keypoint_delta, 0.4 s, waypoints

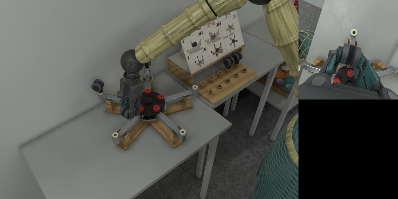R -115 841 777, -12 99 -12, -68 1 73, 41. Camera 1033, -3 71 70, 100 4 0

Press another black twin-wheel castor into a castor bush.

R439507452505501509505500479
